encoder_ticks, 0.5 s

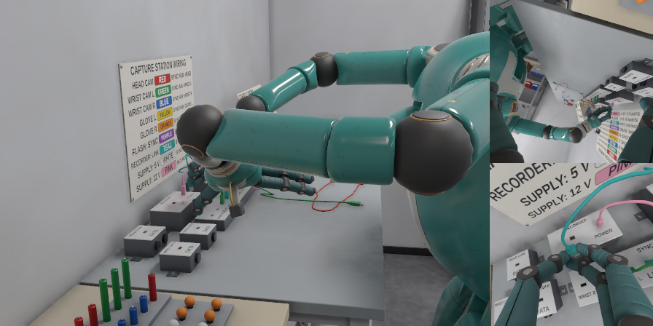R joints 95 39 -88 84 -130 61 13, 658 -69 925, 66 1 -75, -28 -92 -26, 0, tips 0 -10 145, 12 14 147, -12 -2 142. L joints 43 81 -28 92 -48 85 28, 411 301 994, -13 -73 -67, 97 6 -25, 126, tips 0 101 126, 12 -102 129, -12 -102 128. Torso joints 473. Base. Camera 209 1140 1275, 24 -94 -24, -97 -24 -3
3128,2492,1050,3002,570,2739,2196,0,0,-10,145,12,14,147,-12,-2,142,2539,2971,1725,3097,1503,3016,2362,126,0,101,126,12,-102,129,-12,-102,128,473,0,0,2048

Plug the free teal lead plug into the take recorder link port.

3121,2482,1042,2987,550,2728,2200,0,0,0,141,12,-5,138,-12,-3,142,2539,2973,1726,3098,1504,3016,2362,126,0,103,125,12,-102,129,-12,-102,128,472,0,0,2048
